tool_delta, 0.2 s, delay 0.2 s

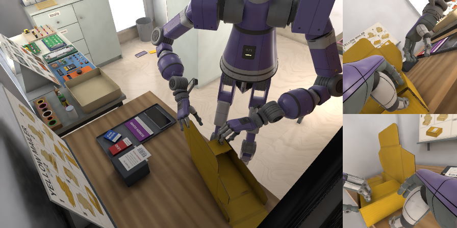R 54 786 683, 56 69 -45, -44 -21 -87, 53, tips 15 14 124, 21 82 125, 4 83 125, -12 80 122. L 161 803 623, -51 84 -20, 83 54 15, 31, tips 15 -24 124, 21 -70 125, 4 -70 126, -12 -70 122. Base. Camera 883, -6 71 70, 100 8 0

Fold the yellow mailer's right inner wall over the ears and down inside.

R516506518502464455495t500501500i500497500m500496500r500498500 L500501502499500500485t500498500i500500500m501505498r500500500 B500500500
